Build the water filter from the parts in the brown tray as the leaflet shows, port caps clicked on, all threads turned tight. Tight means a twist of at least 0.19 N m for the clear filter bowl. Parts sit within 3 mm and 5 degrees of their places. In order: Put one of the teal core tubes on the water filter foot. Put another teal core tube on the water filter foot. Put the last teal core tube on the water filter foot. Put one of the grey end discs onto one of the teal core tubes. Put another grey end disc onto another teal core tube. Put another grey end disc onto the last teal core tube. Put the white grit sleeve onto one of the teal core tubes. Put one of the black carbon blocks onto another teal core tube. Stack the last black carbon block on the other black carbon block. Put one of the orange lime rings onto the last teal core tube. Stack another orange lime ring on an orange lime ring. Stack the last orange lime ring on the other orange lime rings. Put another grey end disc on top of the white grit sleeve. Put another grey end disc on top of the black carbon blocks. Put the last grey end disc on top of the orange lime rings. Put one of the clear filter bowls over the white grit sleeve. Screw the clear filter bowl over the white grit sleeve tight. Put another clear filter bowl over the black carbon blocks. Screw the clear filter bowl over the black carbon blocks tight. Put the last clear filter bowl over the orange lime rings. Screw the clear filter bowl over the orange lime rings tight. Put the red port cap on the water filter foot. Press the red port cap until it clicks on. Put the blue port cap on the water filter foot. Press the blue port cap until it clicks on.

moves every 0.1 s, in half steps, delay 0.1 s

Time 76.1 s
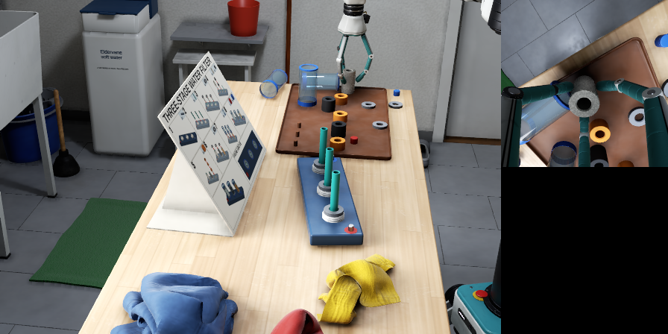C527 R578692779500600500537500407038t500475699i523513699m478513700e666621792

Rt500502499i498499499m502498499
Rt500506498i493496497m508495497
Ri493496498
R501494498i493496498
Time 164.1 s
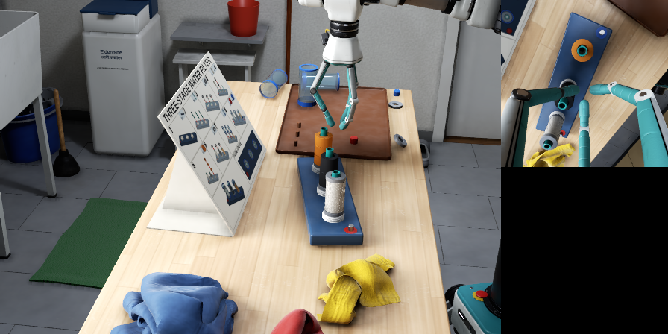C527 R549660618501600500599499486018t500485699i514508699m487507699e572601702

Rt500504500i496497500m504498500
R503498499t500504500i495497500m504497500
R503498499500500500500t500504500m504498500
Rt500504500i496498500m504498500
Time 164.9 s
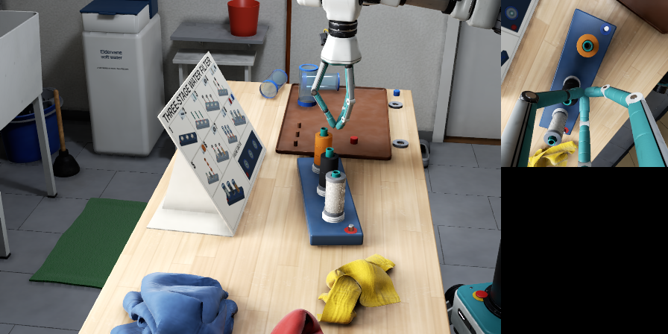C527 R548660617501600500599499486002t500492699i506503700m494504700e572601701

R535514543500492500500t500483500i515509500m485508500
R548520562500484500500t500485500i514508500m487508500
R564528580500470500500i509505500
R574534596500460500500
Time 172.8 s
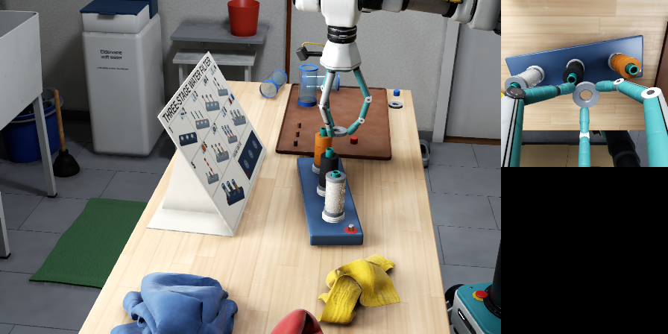C527 R547661611501600500562499578037t500478699i522513699m477513699e572604695

R487526476
R495520491
hold
hold
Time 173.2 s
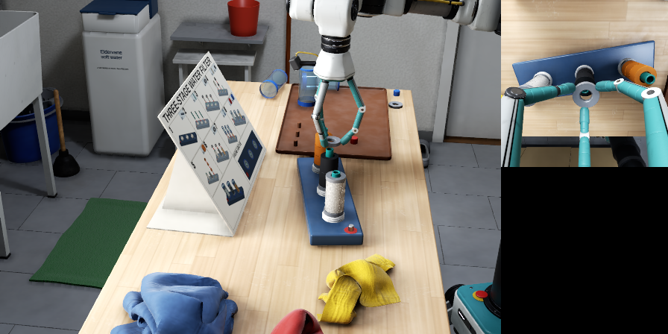C527 R543665606500600500562500578037t500478699i522513699m477513699e572605689

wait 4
R504498500
hold
hold
hold
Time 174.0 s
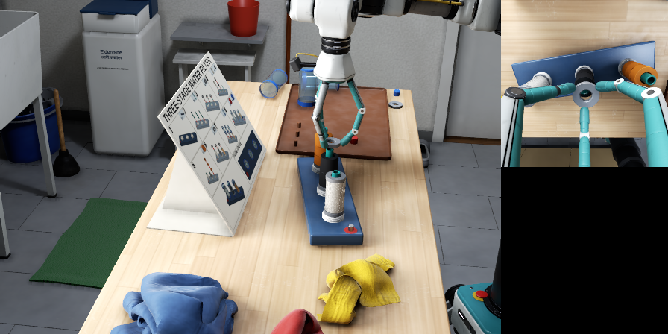C527 R543665606500600500562500578037t500478699i522513699m477513699e571605690

R502502496
R498506495502500501500
R498510495
R500512496
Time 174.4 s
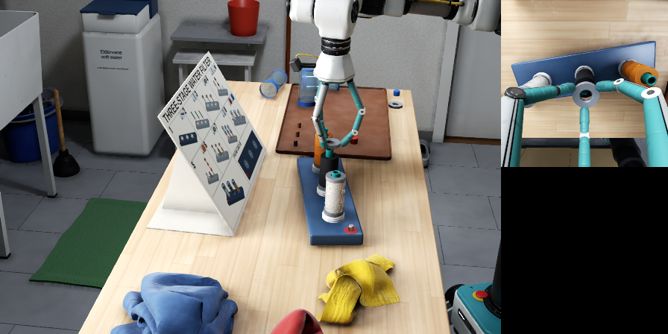C527 R543666606500600500562500578037t500478699i522513699m477513699e571606690

R502514496
R503514497
R503518497
R503520499
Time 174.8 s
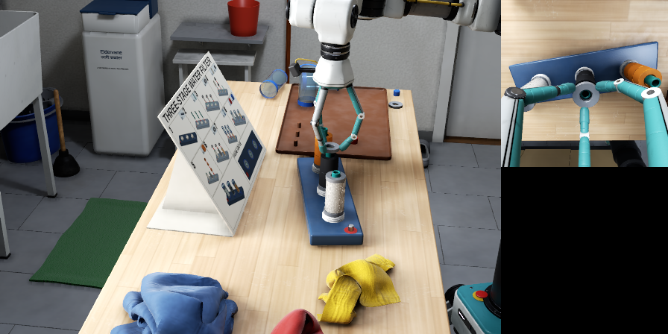C527 R543668606500600501562500578037t500478699i522513699m477513699e571607689

R503520499
R501516498
R503510499
hold
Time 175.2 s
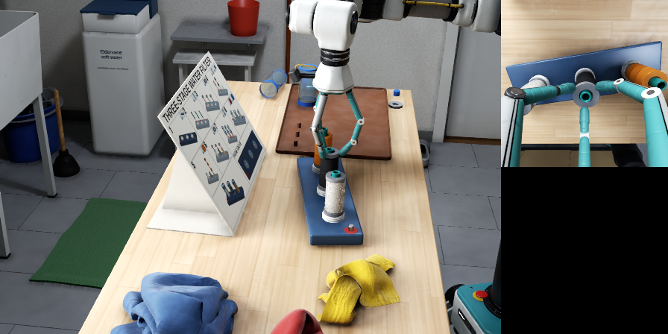C527 R543671606500600500562500578037t500478699i522513699m477513699e571608689

hold
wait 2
Rt500503500i495498499m504497499
R501496498t500499500i500500501m500500501
Ri501500500m499501500
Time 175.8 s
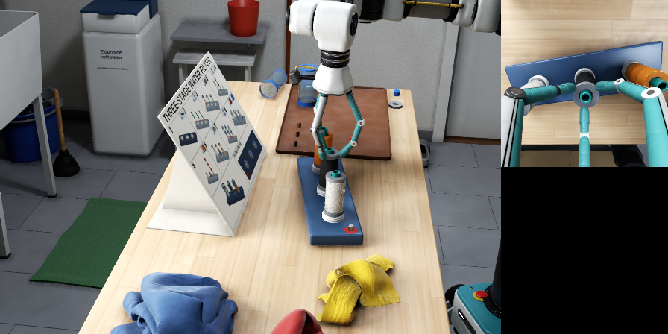C527 R543672606500600500562500578037t500478699i522513699m477513699e571609689

R501494498t500498500i502501500m499501500
R503482497m498501499
R504468500t500497500i502501500m498501500
R508446510t500492500i504502500m496502500
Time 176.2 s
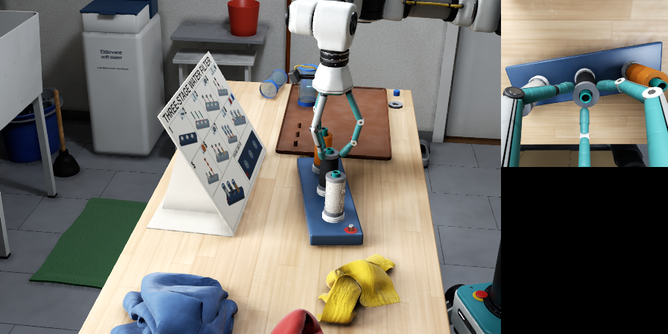C527 R542671606500600501562500578042t500476699i524514700m475515699e571608689

R516434527m498501500
R530444563
R547464599
R556492627
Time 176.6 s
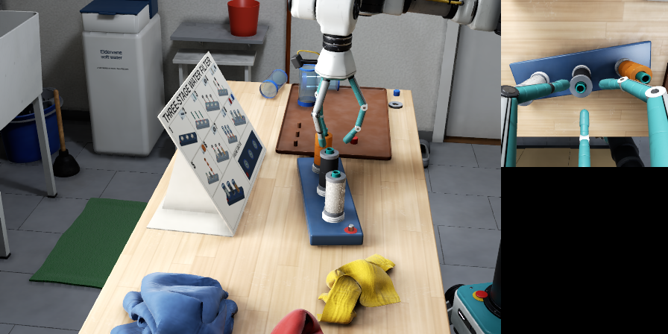C527 R544663609500600500562500578052t500468699i528516700m472516699e572604693

R561506639501500498500
R564518642
R567522641
R567524641e538520646
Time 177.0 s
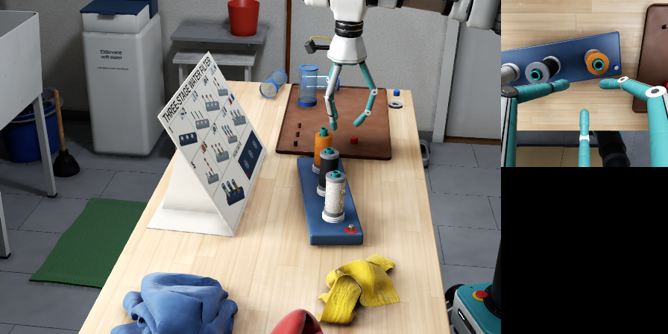C527 R553663629499600500562500578052t500468699i528516700m472516699e573606714

R567524641
R565522640
R565524640
R565524640
